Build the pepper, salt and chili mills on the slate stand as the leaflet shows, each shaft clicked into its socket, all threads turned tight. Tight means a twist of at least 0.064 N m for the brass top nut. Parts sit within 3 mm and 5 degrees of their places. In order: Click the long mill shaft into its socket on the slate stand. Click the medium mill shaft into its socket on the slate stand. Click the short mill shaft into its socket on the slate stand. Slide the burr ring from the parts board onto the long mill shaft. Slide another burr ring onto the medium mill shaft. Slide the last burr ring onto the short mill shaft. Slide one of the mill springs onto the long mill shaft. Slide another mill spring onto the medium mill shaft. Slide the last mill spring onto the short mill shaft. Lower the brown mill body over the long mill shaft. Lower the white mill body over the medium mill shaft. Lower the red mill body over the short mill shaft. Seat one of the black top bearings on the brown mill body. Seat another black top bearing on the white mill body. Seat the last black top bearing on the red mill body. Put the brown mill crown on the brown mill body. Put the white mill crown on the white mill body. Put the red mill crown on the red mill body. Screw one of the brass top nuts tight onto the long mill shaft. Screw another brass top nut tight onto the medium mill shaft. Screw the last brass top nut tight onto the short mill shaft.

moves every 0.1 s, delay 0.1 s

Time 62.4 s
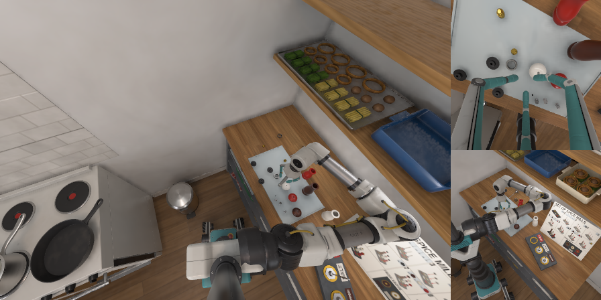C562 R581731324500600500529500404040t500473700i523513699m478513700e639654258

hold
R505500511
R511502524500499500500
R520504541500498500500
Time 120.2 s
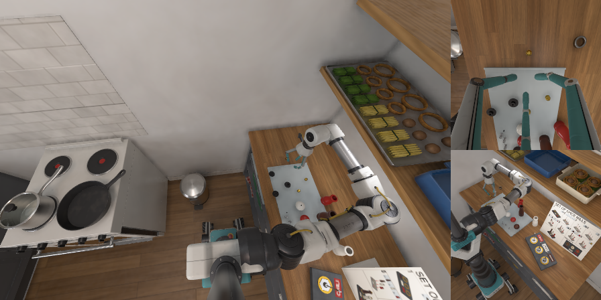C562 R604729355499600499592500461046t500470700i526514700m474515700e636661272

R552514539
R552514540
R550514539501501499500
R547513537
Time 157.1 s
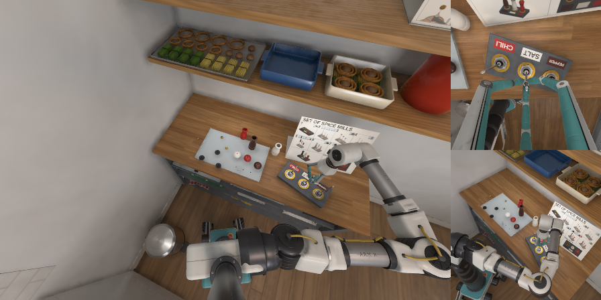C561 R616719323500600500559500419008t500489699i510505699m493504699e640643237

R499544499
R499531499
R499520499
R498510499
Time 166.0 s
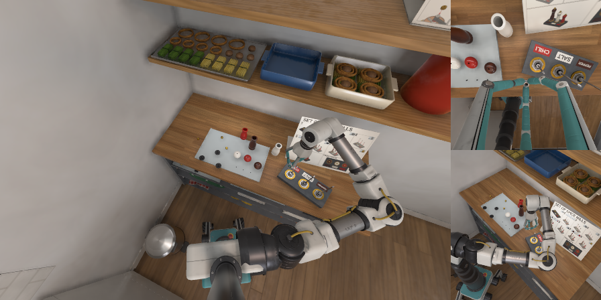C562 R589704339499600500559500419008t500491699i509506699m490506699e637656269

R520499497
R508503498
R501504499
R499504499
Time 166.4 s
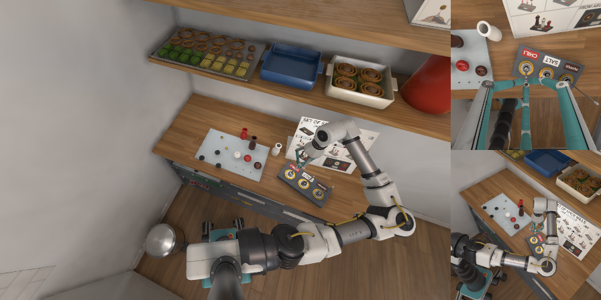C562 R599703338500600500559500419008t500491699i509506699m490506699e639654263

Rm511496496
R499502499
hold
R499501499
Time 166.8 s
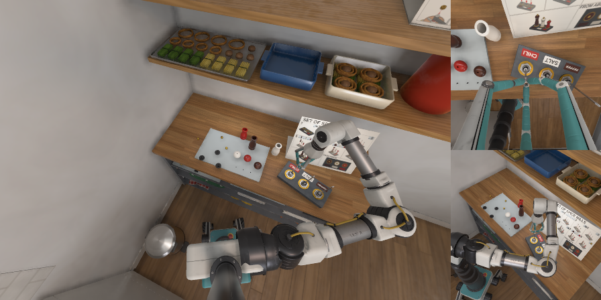C562 R599705338500600500559500419008t500491699i509506699m491507699e639654262

hold
hold
Rm509494496
hold
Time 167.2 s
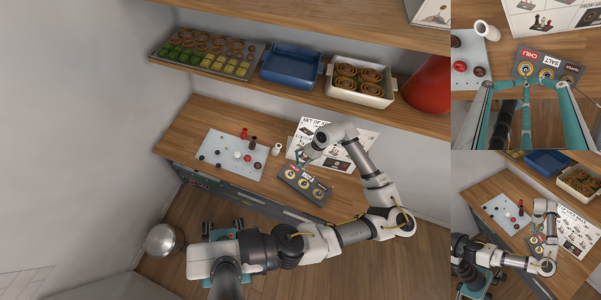C562 R599706338500600500559500419008t500491699i509506699m491507699e639654262

hold
R497503499
R497508500
R497513500
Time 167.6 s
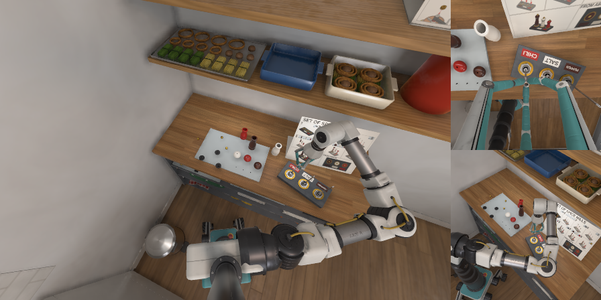C562 R599706338500600500559500419008t500491699i509506699m491506699e639654262

R498517499501500500500
R498525499
R499534498
R499544499
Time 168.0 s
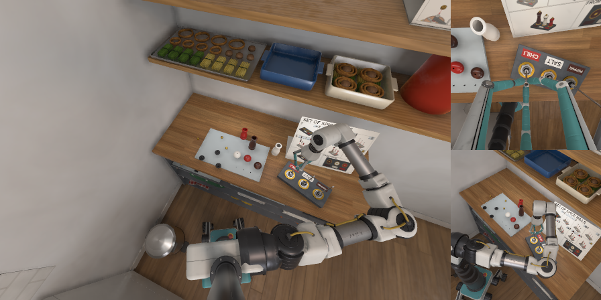C562 R598712338500600500559500419008t500491699i509506699m491506699e639654261

R499549499
R499546499
R499538498
R499526499
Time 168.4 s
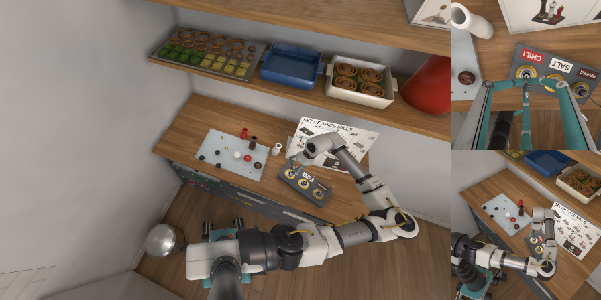C562 R598728338500600500559500419008t500491699i509506699m491506699e639655260

R499517499
hold
hold
R498499499
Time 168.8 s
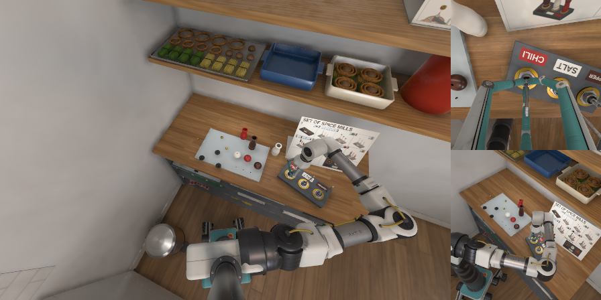C562 R598735338500600500559500419008t500491699i509506699m491506699e639655260

hold
hold
hold
hold
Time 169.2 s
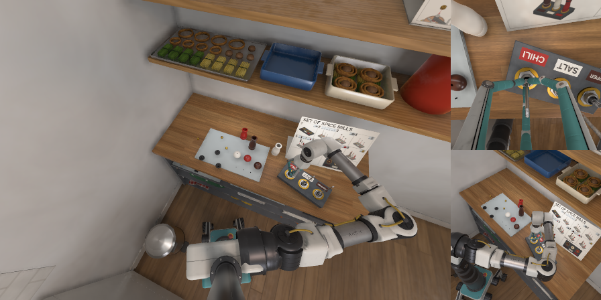C562 R598736339500600500559500419008t500491699i509506699m491506699e639655260

R499499499500501500500t500504499i494497498m505498499
Rt500499500i500500501m500500501
Ri501500500m499500500
R499497499t500498500i501501500m499500500
R499486499t500498500i502501499m498501499
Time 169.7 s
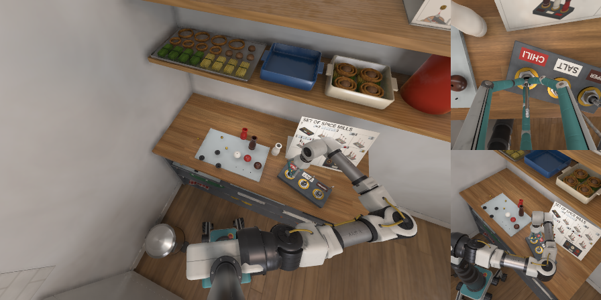C562 R598736339500600500558500419010t500490699i510506700m490507700e639655260

R499472499500499500500t500498500
R499454499t500491500i507504500m493504500
R498443499t500486500i511506500m488507500
R497438500t500483500i514508500m485509500
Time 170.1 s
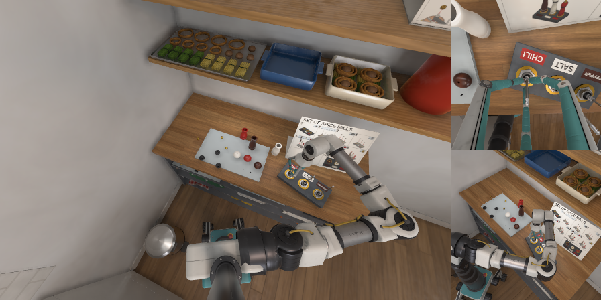C562 R598728339500600500559500419018t500485700i514508699m486508699e639654259

R494440500t500485500i513507500m486508500
R487452502i509505500m492504500
R478466505e495505525
R465484510e492509532
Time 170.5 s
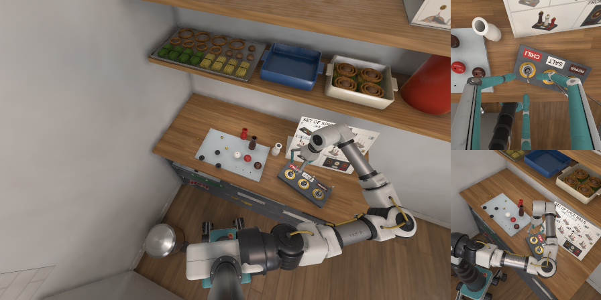C562 R597709339500600501559501419057t500465700i530517700m469518699e639654263

R454497515
R445510518
R441518520
R441524522
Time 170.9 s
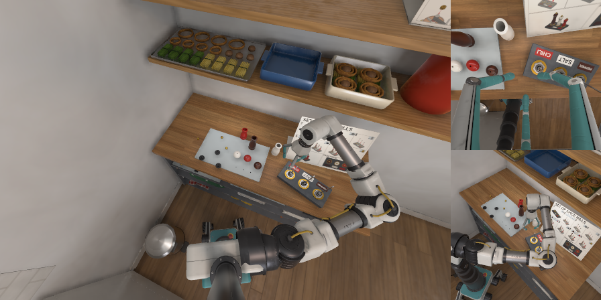C562 R583706344500600500559500419059t500464700i531518700m469518699e635659276

R442526524
R444527527
R445526530
R446524533
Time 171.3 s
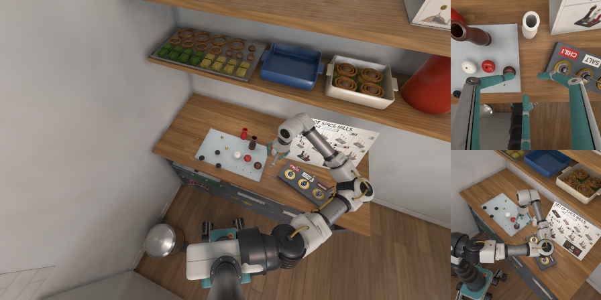C562 R566714351500600500559500419059t500464700i531518700m469518699e626666293

R448520537
R451513540e461504541
R456506540e463494537
R465499534e470490529
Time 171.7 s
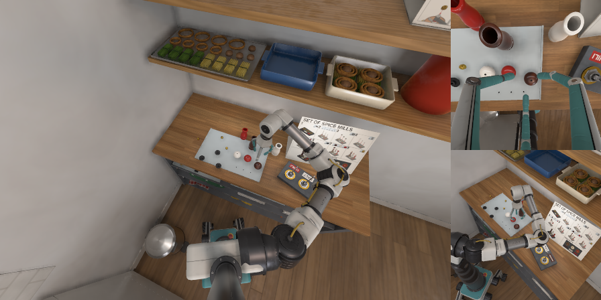C562 R549722363500600499559500419059t500464700i531518700m469518699e612672309

R475496526
R486496515
hold
hold
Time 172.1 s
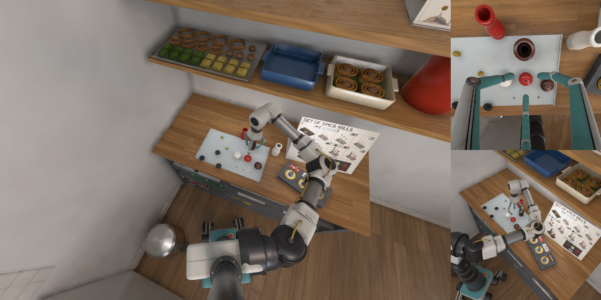C562 R538723374500600499559500419059t500464700i531518700m469518699e603669318

hold
hold
hold
hold
R505501509m501500501
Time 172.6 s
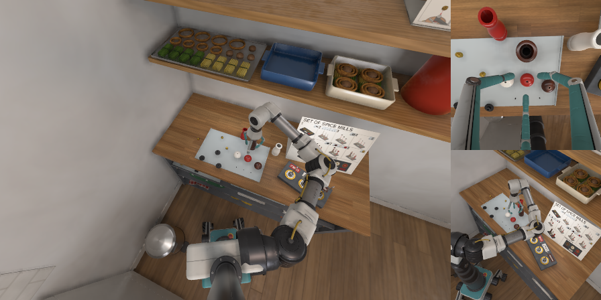C562 R537722375500600500559500419059t500464700i531518700m469518699e603669318

R510503520
R514503531
R515502535
R514500532
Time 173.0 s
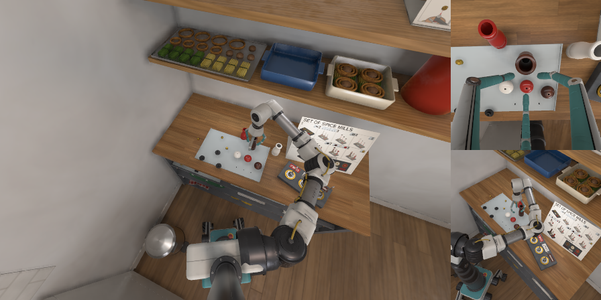C562 R540723381500600500559500419059t500464700i531518700m470518700e602669319

R511499525
R507498515
hold
hold
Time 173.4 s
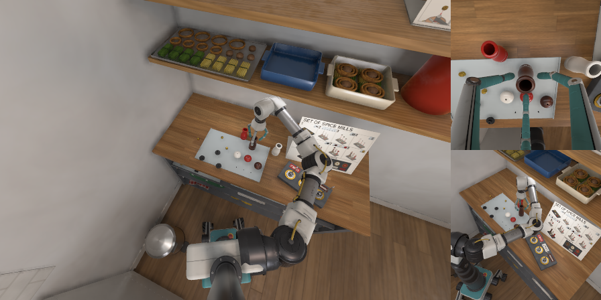C562 R545724391500600500559500419059t500464700i531518700m470518700e599667321

hold
hold
R499499499t500505500i496497500m505497500
hold
Rt500505500i496497500m505497500
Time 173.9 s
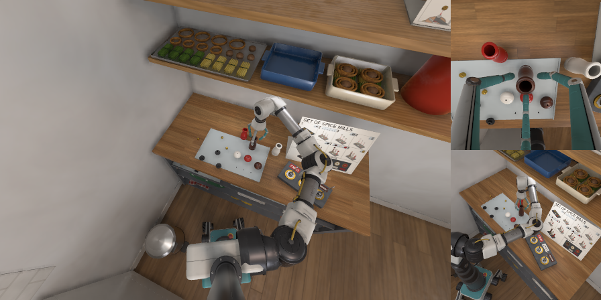C562 R545724391500600500559500419056t500465700i530518700m471517700e599667321

Rt500505500i495498500m505497500
Rt500505500i495498500m505497500
Rt500505500i495498500m505497500
Rt500505500i496497500m505497500
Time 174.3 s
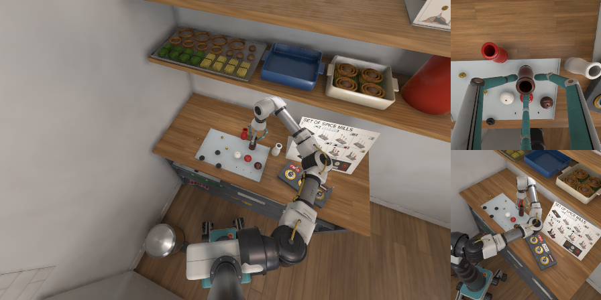C562 R545724391500600500559500419041t500473700i524514700m478513700e599667321

Rt500505500i496497500m505497500
Rt500500499i500499500m501499499
Rt500507498i492495498m509494497
Rt500513496i484491494m517490493
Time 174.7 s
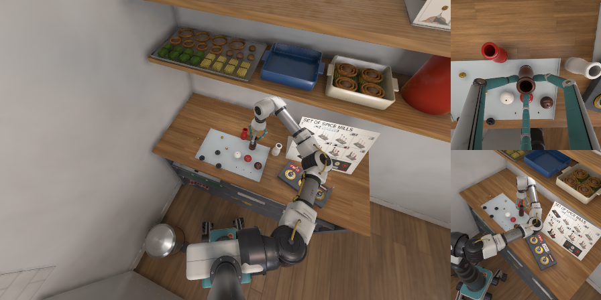C562 R545724391500600500559500419035t500476700i521512700m480512701e599667321

Rt500518495i478488492m522487492
Rt500515495i481490493m518489493
Rt500511497i485492495m514490495
hold
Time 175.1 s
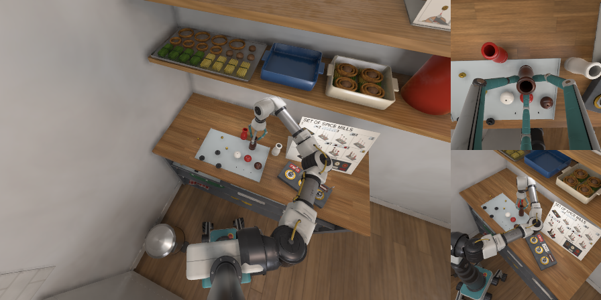C562 R545724391500600500559500419032t500477699i520512699m482512699e599667321

hold
R499492499i485492495
R499488499
R499487499
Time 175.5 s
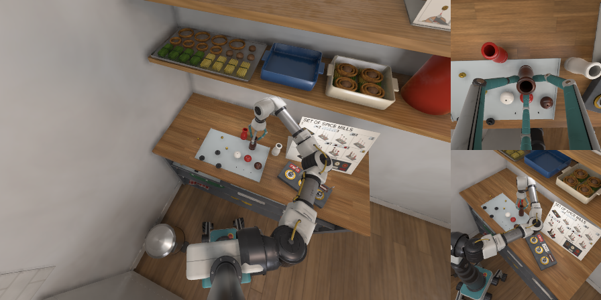C562 R545724391500600500559500419033t500477699i520512699m482511699e599667321

hold
Rt500512497i484492494m516489494
Rt500513496i481490493m518488493
Rt500515496i479489493m520487493
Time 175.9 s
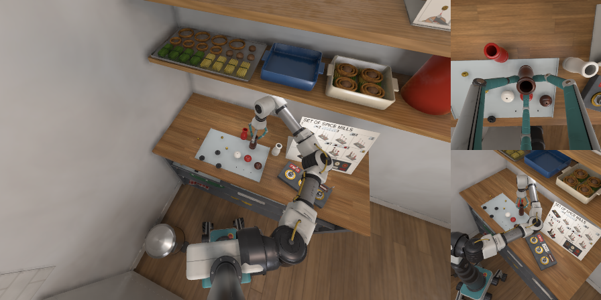C562 R545721391500600500559500419033t500477699i520512699m482511699e598666322

Rt500516496i479489493m521486492
B504498500
B513492500
R499499499 B522485500
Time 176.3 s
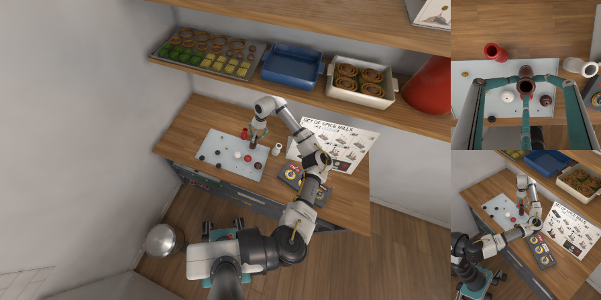C562 R545721391500600500559500419032t500477699i520512699m481511699e599666322

B524483499
B517488499
hold
hold
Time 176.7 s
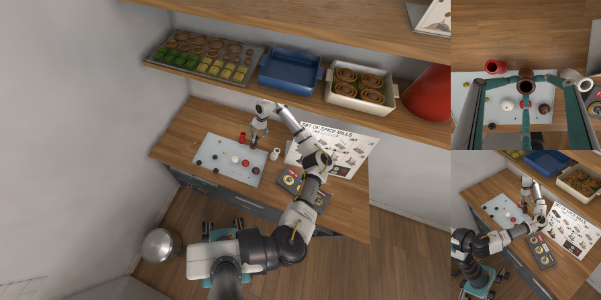C562 R545722390499600500559500419032t500477699i520512699m481511699e599666320

hold
hold
hold
hold
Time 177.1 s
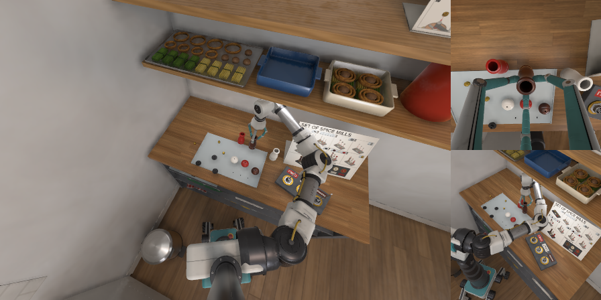C562 R544721391500600500559500419032t500477699i520512699m481511699e598666322

R501499497 B500500500
R499499488502500503500
R497498477505500506500
R497497466507500509500
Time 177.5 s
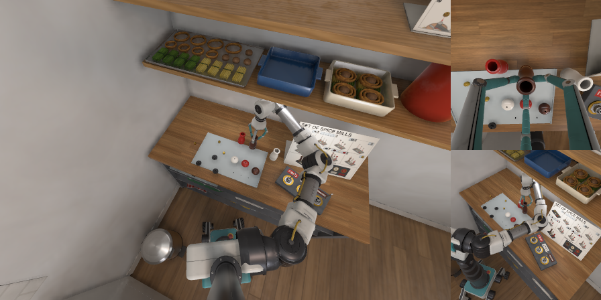C562 R544721390499600500559501419032t500477699i520512699m481511699e599666321

R498497460508500510500
R497498461507500510500
R496497463507500510500
R496495470509500508500
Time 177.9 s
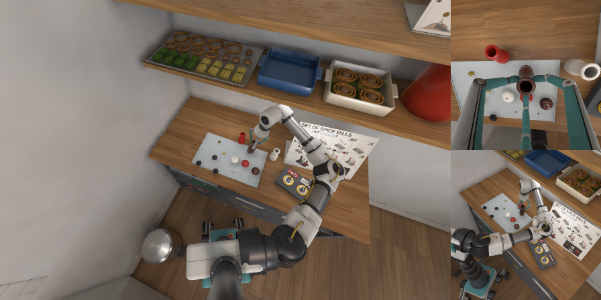C562 R543721379489599510558514420032t500477699i520512699m481511699e612669310

R498491476510500505500
R499486476507500500500
R500481471502500497500
R501477465497500495500
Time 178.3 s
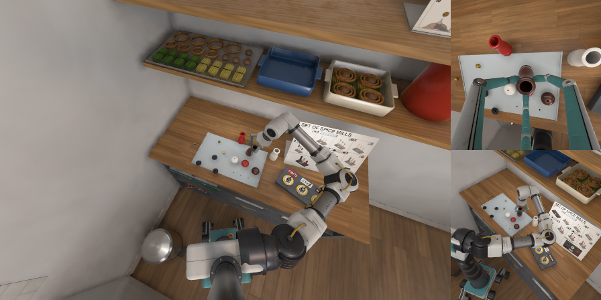C562 R542718371482596520557527422032t500477699i520512699m481511699e620669301

R501475462495500495500
R503473461494500494500
R503470463493500494500
R505465465492500493500e498482505
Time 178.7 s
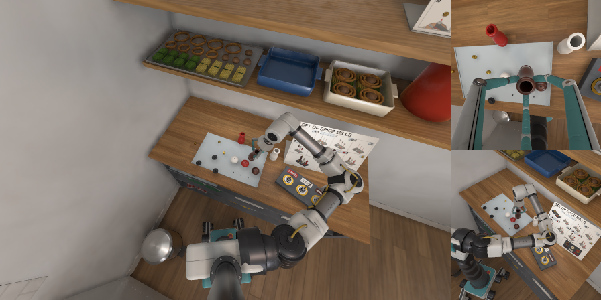C562 R543711359488598517558521421032t500477699i520512699m481511699e621666300

R505459469490500493500e496474508
R506456472490500493500e496465507
R506456475490500493500e497463505
R503467474493500495500e500468499
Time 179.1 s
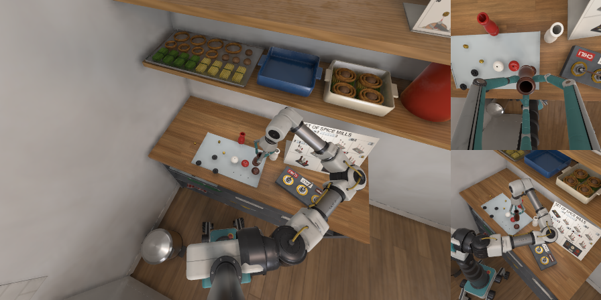C562 R545698347495600507559508420032t500477699i520512699m481511699e620658302

R500478472
R500480470
R502475470
R504472476
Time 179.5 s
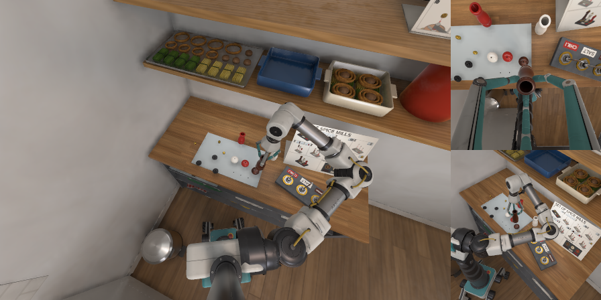C562 R547690338500600501559501419032t500477699i520512699m481511699e621650302

R503475482
R502483489e509473482
hold
hold
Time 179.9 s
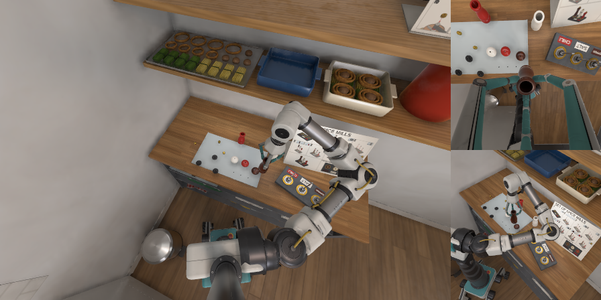C562 R548682332500600501559501419032t500477699i520512699m481511699e622646300

hold
Ri479488492m522487492
hold
B500499497
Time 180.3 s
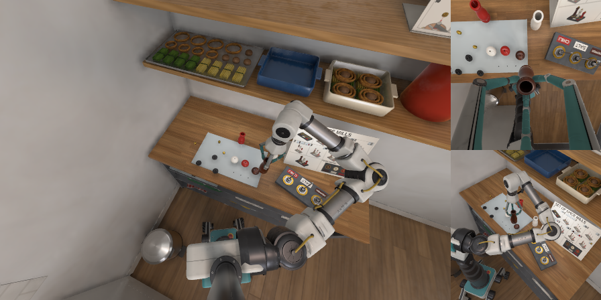C562 R548681331500600500559500419032t500477699i520512699m481511699e623641297

B500496487
B501492472
B501487456
B501483444
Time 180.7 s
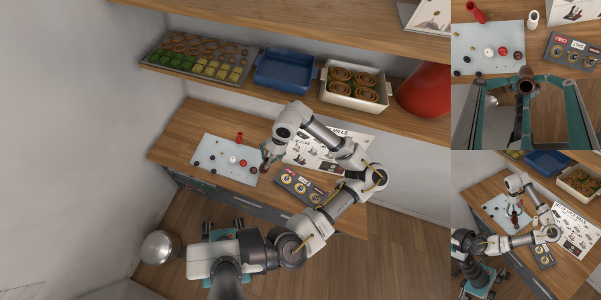C562 R549681331500600500559500419032t500477699i520512699m482511699e625641297

B501480434
B501479428
B501478424
B501478424
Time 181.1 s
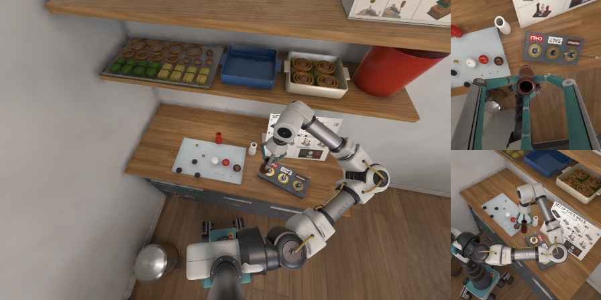C562 R550681331500600500559501419032t500477699i520512699m482511699e625641296

B501479428
B500481435
B500484445
B500488457
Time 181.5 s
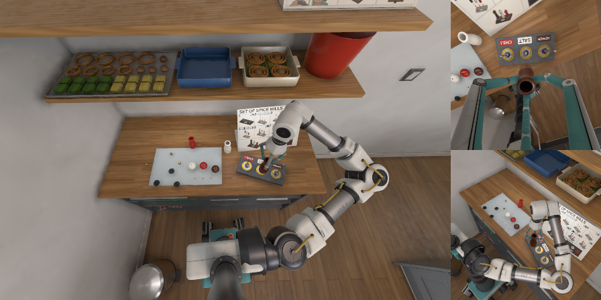C562 R548681331499600500559501419032t500477699i520512699m482511699e622641297

B501492471
B500497487
Ri478489492m521486492
hold
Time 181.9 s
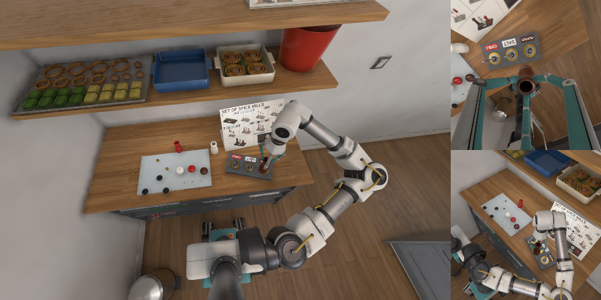C562 R547681331499600500559501419032t500477699i520512699m482511699e621640298

hold
hold
hold
hold
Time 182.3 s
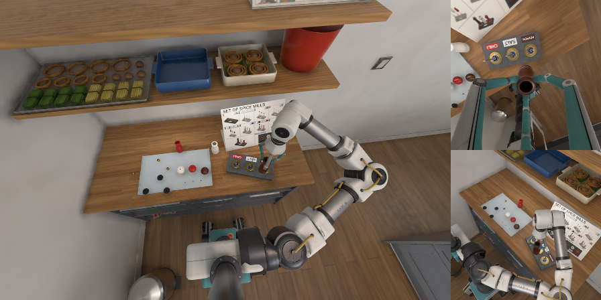C562 R548681331500600500559500419032t500477699i520512699m481511699e623640298

hold
hold
hold
R498491507e499495500
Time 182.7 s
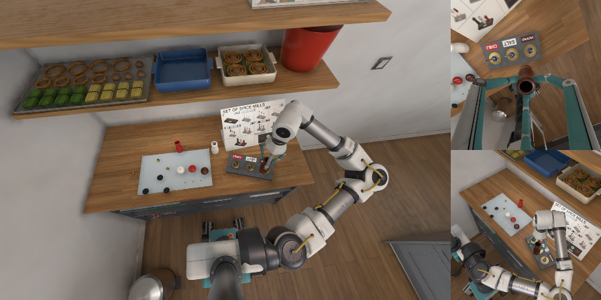C562 R548681331500600500559500419032t500477699i520512699m481511699e623641297

R498483516e496487502
R502474524e494478501
R508471526e496476497
R519475524e502479489
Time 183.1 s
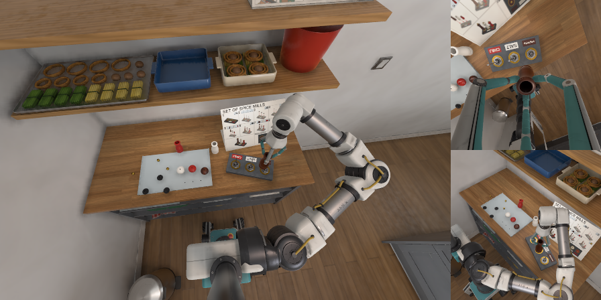C562 R549675337500600500559500419032t500477699i520512699m481511699e621637298

R527483521
R529493517
R525500512
R515503506500500499500
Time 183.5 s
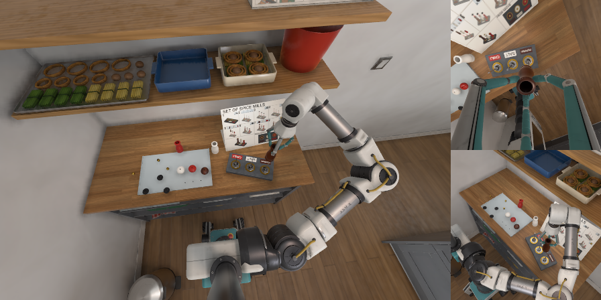C562 R557671345499600500559500419032t500477699i520512699m481511699e622632295

R506504502
R500504499
R498503499
R498503498
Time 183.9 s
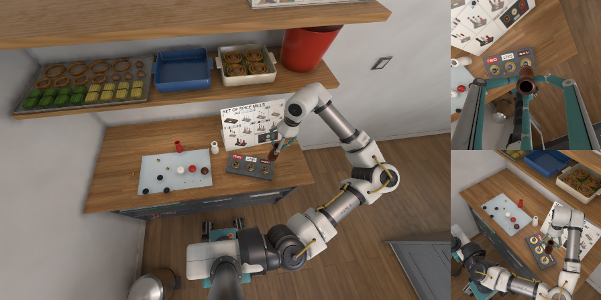C562 R560672346500600500559500419032t500477699i520512699m481511699e623633294

hold
R499501498
R499500499
hold
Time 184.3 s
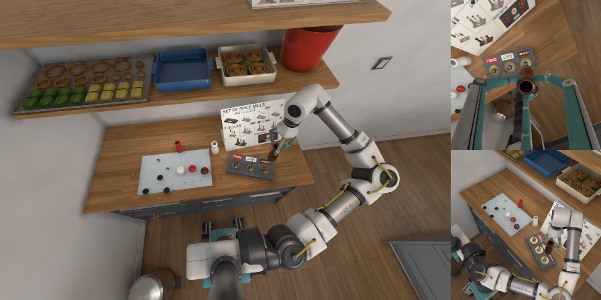C562 R560673346500600500559500419032t500477699i520512699m481511699e623634294

hold
hold
R499505499
R499513499500500501500
R499526499
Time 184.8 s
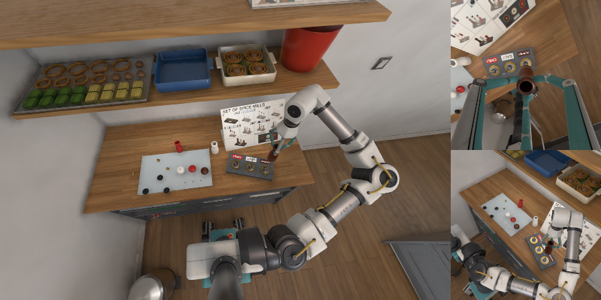C562 R560674346500600500559500419032t500477699i520512699m481511699e624634294

R499537499
R499549498
R499556498e510519489
R499561498e509520490
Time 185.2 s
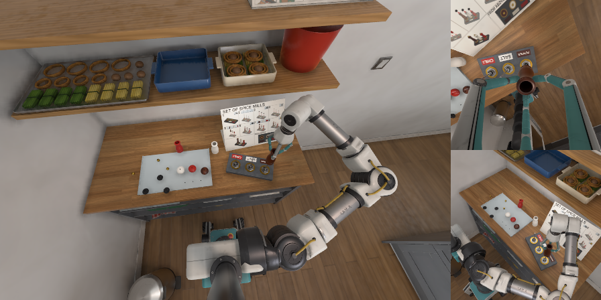C562 R560688346499600500559500419032t500477699i520512699m481511699e626639292

R499562498e508520491
R498557499e506517493
R499548499
R499534499
